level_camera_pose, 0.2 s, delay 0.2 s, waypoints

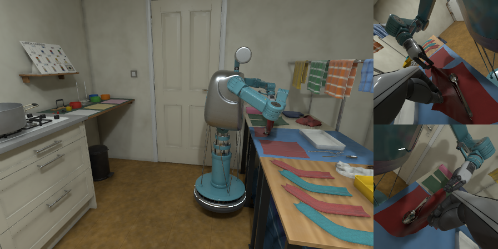R 656 394 1478, 0 100 0, 22 0 97, 0, tips 14 42 124, 23 44 124, 4 51 126. L 683 384 1630, 0 100 0, 4 0 100, 0, tips 13 -39 126, 17 -51 126, 4 -49 126. Base. Camera 1322, 0 29 96, 100 0 0
R664598620500600500522500597000t500500500i500500500m500500500 L671596658500600500504500600000t500500500i500500500m500500500 B500500500

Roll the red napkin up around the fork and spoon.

Rt503519492i496492496m501493496 L670595658t504474490i503517494m501507496
